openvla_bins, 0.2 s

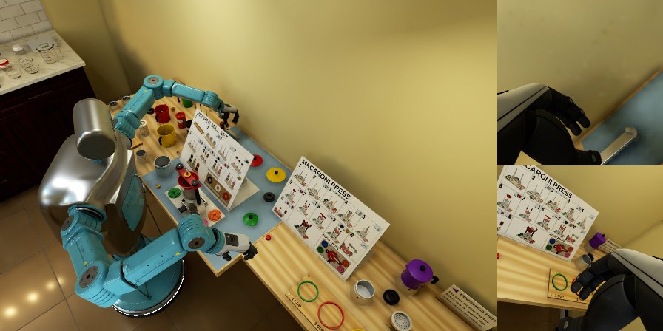R -34 271 931, 1 67 74, 99 -13 11, 36, tips 15 21 125, 24 72 126, 7 73 125. L -96 -231 1686, 1 66 75, -76 49 -43, 33, tips 15 -23 124, 24 -71 125, 6 -71 125. Base. Camera 1199, 0 -67 -75

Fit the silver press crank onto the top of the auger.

128 128 128 128 128 128 96 128 128 128 128 128 128 128 128 128 129 138 139 128 128 128 87 128 128 128 128 128 128 128 128 128 128 128 128
